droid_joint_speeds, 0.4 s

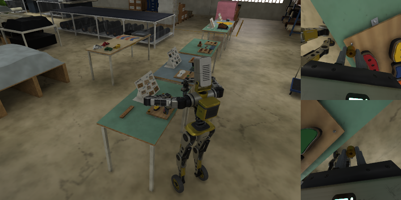R joints 85 33 -100 73 -90 77 -149, 535 -202 92, 0 0 -100, 16 -99 0, 26. L joints 82 53 -103 127 -106 78 166, 329 184 84, 0 0 -100, 100 0 0, 26. Torso joints 488. Base. Camera -1060 1082 1313, 75 -38 -54, -44 -90 1

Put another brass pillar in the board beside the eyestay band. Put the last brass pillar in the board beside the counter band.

[-0.09, -0.66, 0.06, -0.95, 0.07, 0.03, -0.51, 0.86, 0.00, 0.00, 0.00, 0.00, 0.00, 0.00, 0.00, 0.86, 0.000, 0.000, 0.000, 0.000]
